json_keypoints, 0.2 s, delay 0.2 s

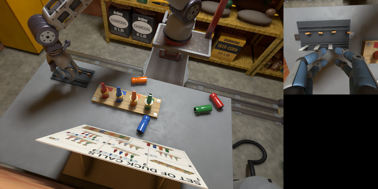R 785 -443 939, -5 0 -100, 0 100 0, 20, tips 18 -18 146, 18 18 146, -18 18 147, -18 -18 147. Camera 1188 -26 1583, -52 -8 -85, -26 96 6
{"arm": {"points": [791.1, -443.0, 1059.1, 784.6, -462.9, 939.2, 784.7, -422.9, 939.3], "thumb": [18.4, -18.4, 146.1], "index": [18.4, 17.7, 146.1], "middle": [-18.4, 18.0, 146.5], "ring": [-18.4, -17.8, 146.6]}}

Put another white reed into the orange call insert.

{"arm": {"points": [791.1, -443.0, 1049.0, 784.7, -463.1, 929.2, 784.6, -423.0, 929.2], "thumb": [18.4, -18.7, 146.4], "index": [18.4, 17.8, 146.1], "middle": [-18.4, 18.1, 146.5], "ring": [-18.4, -18.1, 146.3]}}
